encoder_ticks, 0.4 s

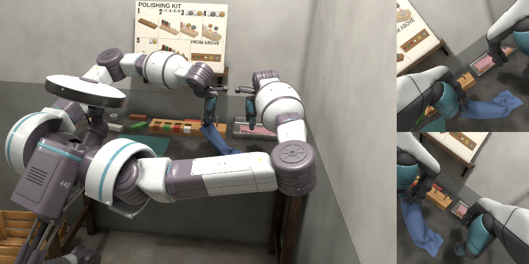R joints -8 110 70 109 102 -62 10, 746 -330 972, 5 3 -100, 87 49 6, 50, tips 21 22 153, 30 93 155, 6 93 155. L joints 155 9 -85 104 76 -108 109, 677 -170 970, 5 2 -100, -94 -33 -5, 0, tips 21 -44 152, 30 -61 154, 5 -57 152. Torso joints 167. Base. Camera -586 -866 1582, 78 46 -43, 52 -85 3
1954,3296,2843,3287,3203,1340,2160,50,21,22,153,30,93,155,6,93,155,3808,2148,1079,3233,2916,816,3291,0,21,-44,152,30,-61,154,5,-57,152,167,0,0,2048

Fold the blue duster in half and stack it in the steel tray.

1954,3296,2843,3283,3205,1339,2156,50,21,23,153,30,94,154,6,93,155,3810,2148,1081,3231,2917,815,3289,0,24,-61,146,29,-47,148,6,-54,151,167,0,0,2048
